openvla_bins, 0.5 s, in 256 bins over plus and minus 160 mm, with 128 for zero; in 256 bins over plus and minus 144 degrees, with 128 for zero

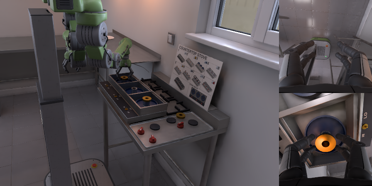R -114 -116 1696, -6 90 43, -98 4 -21, 54, tips 19 -35 146, 18 35 146, -18 35 146, -18 -35 147. L -511 -174 1716, -5 90 43, 87 -17 46, 60, tips 18 38 147, 18 -38 146, -18 -38 146, -18 38 146. Base. Camera 728, 5 -90 -43

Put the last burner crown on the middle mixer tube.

151 114 95 128 127 127 113 128 128 128 128 128 128 128 129 128 128 128 128 128 128 128 128 128 128 121 128 128 128 128 128 128 128 128 128 128 128 128 128 128 128
